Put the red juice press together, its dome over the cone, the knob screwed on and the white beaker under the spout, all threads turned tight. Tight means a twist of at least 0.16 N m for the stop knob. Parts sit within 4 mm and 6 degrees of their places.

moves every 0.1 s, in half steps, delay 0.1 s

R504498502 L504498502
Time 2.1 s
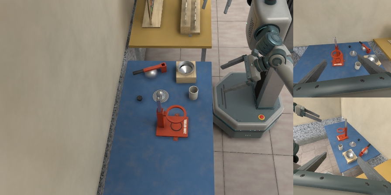C556 R566788592466568435419514557128e549781700 L562793472420559508506494600128e665811429

B500502500
B500509500
L502498501 B499517500
B498526500
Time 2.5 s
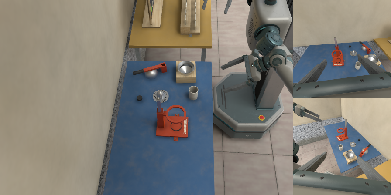C556 R566788591466568435419514556128e549781698 L562793470420559508505494600128e666811428

B498535500
B497543500
B497549500
R501500498 B497554500
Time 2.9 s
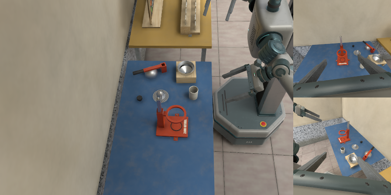C556 R566788575466568435419514556128e549781684 L561793454420559508505494600128e665811413

B497560501
B496564501
B496567500
B496569500
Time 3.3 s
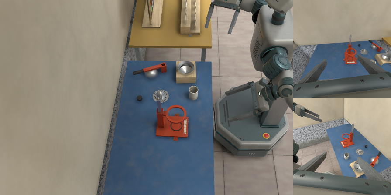C556 R565788548466568435419514556128e548781659 L561793427420559508505494600128e665811388

B496571500
B496571500
B496569500
R503498504 B496566501
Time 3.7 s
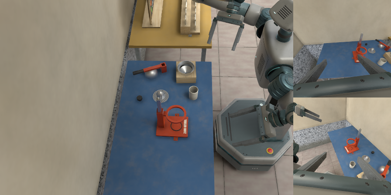C556 R565788517466568435419514556128e548781628 L561794397420559508505494600128e665811358

B496563501
B496559500
B497554500
B497548500
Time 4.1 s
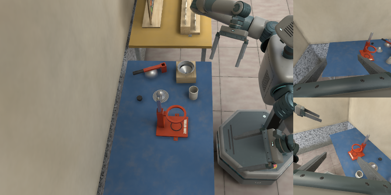C556 R565788490466568435419514556128e548781601 L561794370420559508505494600128e665811330

B498540500
B498532500
B499524500
B499516500
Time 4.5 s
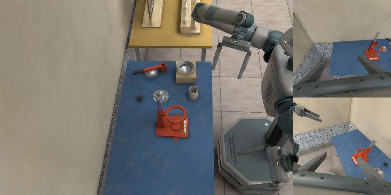C556 R565788474467568435419514556128e548781583 L561794353420559508505494600128e664811312

B499508500
hold
hold
hold
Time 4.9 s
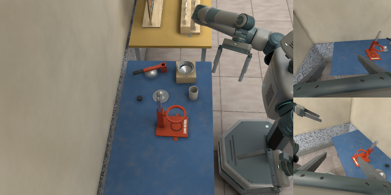C556 R565788471466568435419514556128e548781579 L561793351420559508505494600128e665811307

hold
hold
hold
hold
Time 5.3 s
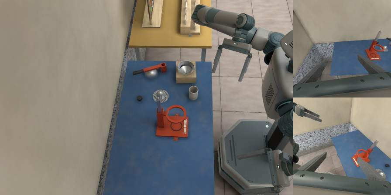C556 R565788471467568435419514556128e547781578 L561794350420559508505494600128e665811308

hold
R476494504503506499500
R448488507505514498500
R417482521508522497500
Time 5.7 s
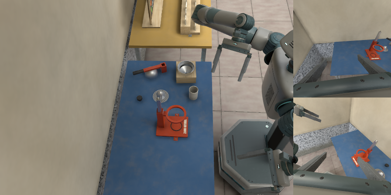C556 R563788471466569436419514558128e548781578 L561793351420559508505494600128e665811308

R403482543509530495500
R401486575509536495500
R412494603510538493500
R428506625510538493500
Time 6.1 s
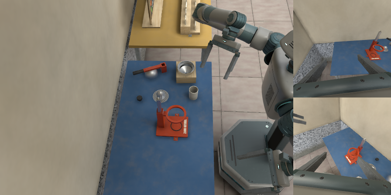C556 R548786478458573446430513571128e549780581 L561794350420559508505494600128e665811308

R442518634511538492500
R452532636511538492500e569514594
R456542636511540492500e578508594
R462556633511540492500e579518592
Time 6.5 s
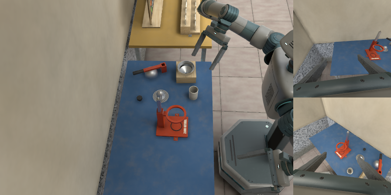C556 R537789499452578459447511584128e558783595 L561793351420559508505494600128e665811308

R469566629510540489500e573528580
R474580622510540489500e562544566
R479590616510540489500e560548561
R485600608508538488500
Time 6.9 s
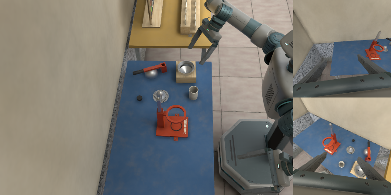C556 R532800520449582475468509594128e570787608 L561793351420559508505494600128e665811308

R491606600508538488500
R498614590508536488500
R501620582508536488500
R504624577505534489500
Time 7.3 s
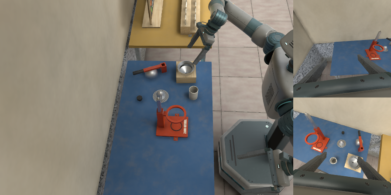C556 R529818536451586489489507599128e579795617 L561793351420559508505494600128e665811308

R506626573505534489500
R508624572505534489500
R509624570505534489500
R509616566505532489500
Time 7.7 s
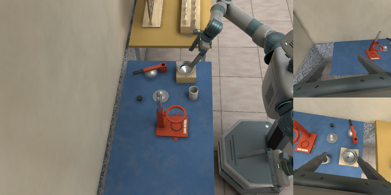C556 R530839548456590500509504600128e587805622 L561793351420559508505494600128e665811308

R508606559504528491500e537536515
R508582545503522493500
R506558534503516495500
R504534520
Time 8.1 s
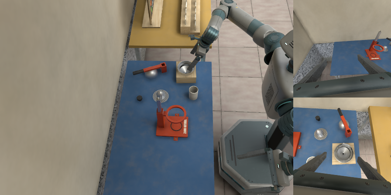C556 R531855557461592509524501597128e593812625 L561793351420559508505494600128e665811308

hold
hold
hold
hold
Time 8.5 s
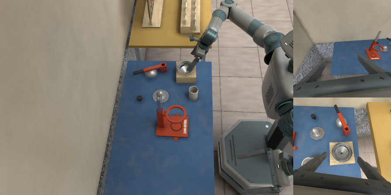C556 R531859558462592510527500596128e595814625 L561793351420559508505494600128e665811308

hold
hold
hold
R504496500
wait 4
R489526504
R477552507502500501500
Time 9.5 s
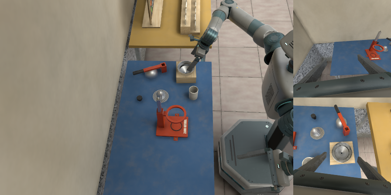C556 R531858558462592510527500596128e595813625 L561793351420559508505494600128e665811308

R469576510
R466580511
R472568509
R480552506
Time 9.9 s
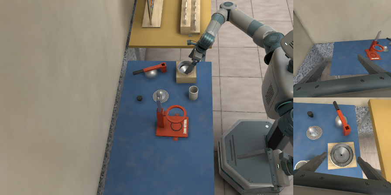C556 R527868559462592511527500596128e595818624 L561793351420559508505494600128e665811308

R488532503
hold
hold
R502500501500500500480
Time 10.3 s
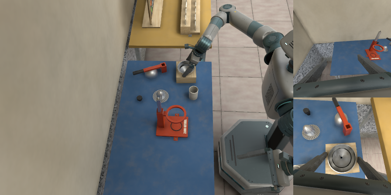C556 R524875560462592511527500596128e595822624 L561793351420559508505494600128e665811308

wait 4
R502498501500500500496
hold
hold
R502470501
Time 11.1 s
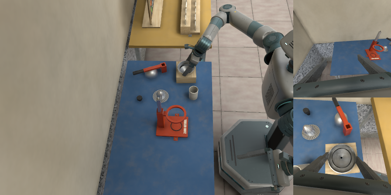C556 R524876560462592511527500596111e595822624 L561793351420559508505494600128e665811308

R503440499
R501404494e480458500
R499384484500496500500e467450491
R493378459500490500500e444450478
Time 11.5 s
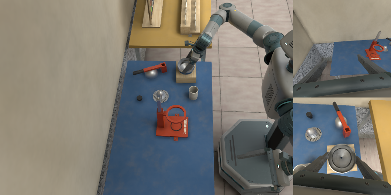C556 R524866560462592511526500596111e594819624 L561793351420559508505494600128e665811308

R485384433500484500500e424456465
R480402407500478500500e405460447
R475416389500474500500e402446441
R473428377499472502500e402446432
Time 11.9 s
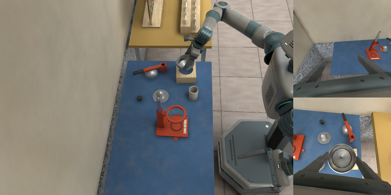C556 R521848549462592507518500598111e583811619 L561793351420559508505494600128e665811308

R473436373499472502500e403436424
R472442370499472502500e408434418
R473448368500472500500e412444415
R471454367499472502500e417452408
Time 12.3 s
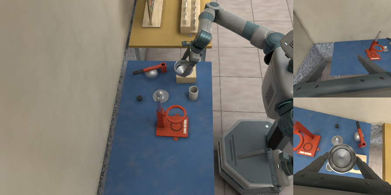C556 R516838528461592501502499600111e567801607 L561793351420559508505494600128e665811308

R473462364499470502500
R471466363499470502500
R471472363500470500500
R470478360498472499500
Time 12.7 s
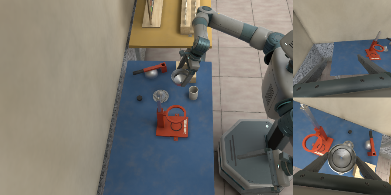C556 R511832506461592495485499599111e553795591 L561793350420559508505494600128e665811308

R470484360497472501500
R470490360499472502500
R471494363499472502500
R474498371499474502500
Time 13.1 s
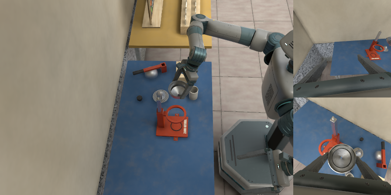C556 R506830482463592489470499595111e543793573 L561793350420559508505494600128e665811308

R477502383499478502500
R482504410499482502500
R488506435497486501500
R495502464
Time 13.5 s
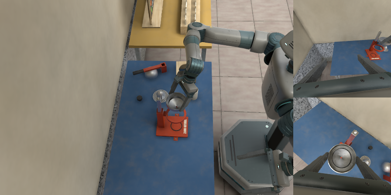C556 R502831464464592485458499591111e537792556 L561794350420559508505494600128e665811308

R499500484
hold
R502498501499500502500
hold
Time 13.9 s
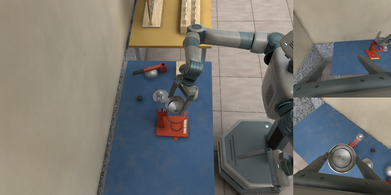C556 R502831460465592483456500590111e537793553 L561793351420559508505494600128e665811308

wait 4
R503496504
hold
hold
R503522504
R503550504501500498500
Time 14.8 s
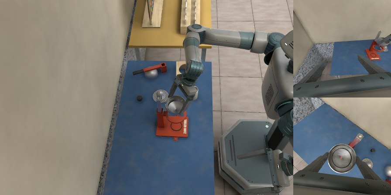C556 R502831461464592483456500590111e537793553 L561793350420559508505494600128e665811308

R503572504
R501578503
R501570503
R504558502
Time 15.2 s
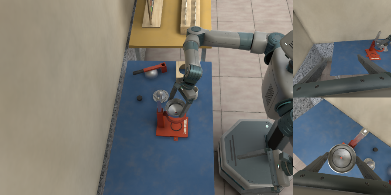C556 R502841461465592483456500590111e537799554 L561793350420559508505494600128e665811308

R504546502
R504536502
hold
R504510502
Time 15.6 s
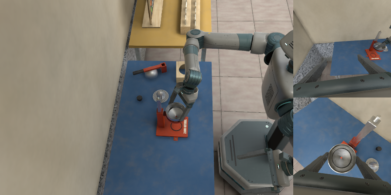C556 R502850461465592483456500590111e537805555 L561793350420559508505494600128e665811308

hold
hold
R502498501500500500517
hold
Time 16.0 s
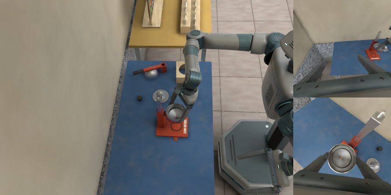C556 R502851461465592483456500590111e537806555 L561793350420559508505494600128e665811308

hold
hold
R503494504 L503494504
R512474508 L498474514500502500500
R522450515 L491450529499504497500
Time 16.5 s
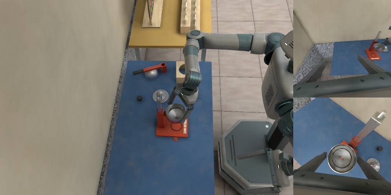C556 R502851461465592483456500590128e537806555 L561793350420559508505494600128e665811308

R531430532501502498500 L480424552498508495500
R538428555502502496500 L471412572497510492494
R536450588503504493500 L461414594497510492500
R533480615504504491494 L455426611497510492494
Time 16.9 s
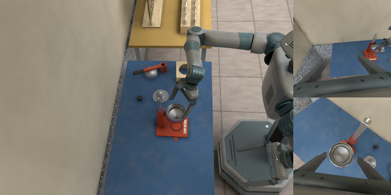C556 R506842465465592484457500590128e538800558 L558784357421561510508495599122e649802303

R527502632505506489500e539496606 L449446624497510492500e268416524
R523510641506506487491 L446464629497512492493e292418544
R520510642506508487500 L445480633497512492500
R515508644506508487488 L446490634497510492494
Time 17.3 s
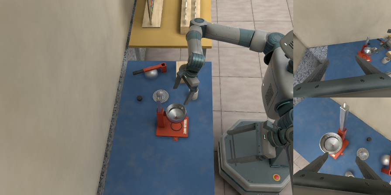C556 R510841484470594487459500591113e544799574 L550774375425565514514495599109e611788305

R510510644506508487500 L446498636497510492500e353430573
R504510643506506487487 L443500637496510494494e373430578
R496514641504506486500 L443500637498510495500e396430577
R487516642504506486487 L444500635498510495494e407430582
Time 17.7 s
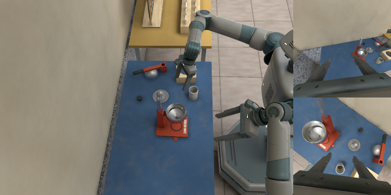C556 R511842507476597491463500593088e553800591 L540773397429569517520496598097e585775317

R479522640504508486500 L446502636499510493500e406440588
R472526637506508487491 L444506635497512492494e402452598
R465534632506508487500 L444514635497512492500e400468601
R459540626506506487492 L443522632496512494500e405478604
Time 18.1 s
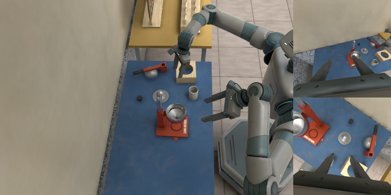C556 R508846530483598494466500594066e563802603 L530774419433572519525497597085e569764331

R452548621506506487500 L446534629498512495500
R450552618506506487500 L448542626498512495489
R446558612505508489500 L450554622496512494500
R446562607505508489500 L450564618496512494500
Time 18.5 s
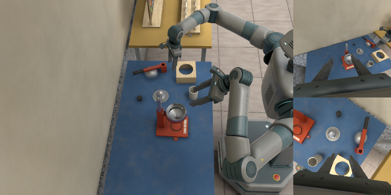C556 R500853550491600497470500595058e568804608 L520779440438575522531497595074e554761348

R447564599505506489500 L452576612496512494500
R450558587504506491500 L455584607496512494500
R461546565503504493500 L459592598496512494500
R471534544 L461600592496510494500
